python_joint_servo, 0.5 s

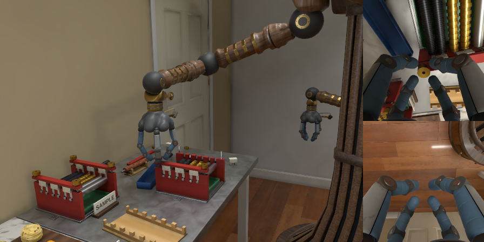R joints -50 -24 51 116 18 -100 -66, 421 -357 725, 0 -1 -100, 32 95 -1, 31, tips 0 -25 178, 26 0 179, 0 26 178, -26 0 179. L joints 23 70 95 94 -69 -87 -56, 296 821 908, 0 0 -100, -48 -88 0, 38, tips 0 29 179, 28 0 179, 0 -28 179, -28 0 179. Torso joints 415. Base. Camera -685 1362 1309, 81 -54 -23, -56 -83 -3
right.servo_j([-0.878, -0.413, 0.888, 2.032, 0.315, -1.750, -1.151])
right.gripper.move(0.031)
right.move_thumb(0.000, -0.025, 0.178)
right.move_index(0.026, 0.000, 0.179)
right.move_middle(0.000, 0.026, 0.178)
right.move_ring(-0.026, 0.000, 0.179)
left.servo_j([0.395, 1.214, 1.661, 1.634, -1.206, -1.514, -0.986])
left.gripper.move(0.038)
left.move_thumb(0.000, 0.029, 0.179)
left.move_index(0.028, 0.000, 0.179)
left.move_middle(0.000, -0.028, 0.179)
left.move_ring(-0.028, 0.000, 0.179)
torso.move(0.415)
base.move(0.000, 0.000, 0.000)

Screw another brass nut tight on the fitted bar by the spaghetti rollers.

right.servo_j([-0.878, -0.413, 0.889, 2.035, 0.316, -1.753, -1.151])
right.move_thumb(0.000, -0.026, 0.178)
right.move_index(0.027, 0.000, 0.179)
right.move_middle(0.000, 0.025, 0.178)
left.servo_j([0.407, 1.302, 1.741, 1.631, -1.293, -1.426, -0.036])
left.gripper.move(0.037)
left.move_thumb(0.000, 0.030, 0.179)
left.move_index(0.029, 0.000, 0.179)
left.move_ring(-0.029, 0.000, 0.179)
torso.move(0.414)
